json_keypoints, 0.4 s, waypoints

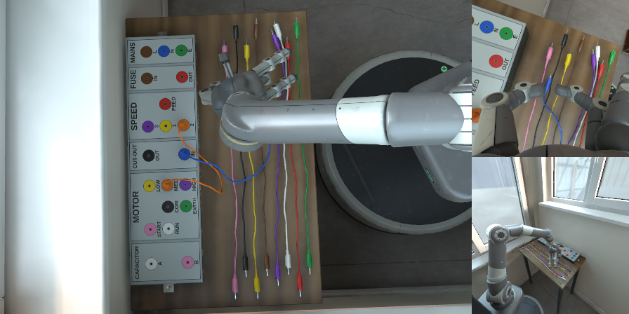R 492 -288 61, -14 -48 -87, -98 16 7, 15, tips 0 -21 158, 30 125 157, 0 18 160, -30 123 158. Base. Camera 614 12 1373, -4 -11 -99, -90 43 -1
{"arm": {"points": [508.8, -230.9, 165.1, 509.3, -291.3, 59.9, 474.4, -285.6, 62.4], "thumb": [0.0, -20.7, 157.7], "index": [30.3, 125.0, 156.6], "middle": [0.0, 18.0, 160.0], "ring": [-30.3, 123.5, 158.2]}, "base": [0.0, 0.0, 0.000]}

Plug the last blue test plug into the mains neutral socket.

{"arm": {"points": [508.4, -228.8, 158.6, 509.3, -289.9, 53.8, 474.4, -284.3, 56.2], "thumb": [0.0, -20.0, 158.3], "index": [30.3, 125.0, 156.7], "middle": [0.0, 18.4, 160.3], "ring": [-30.3, 124.4, 157.5]}}
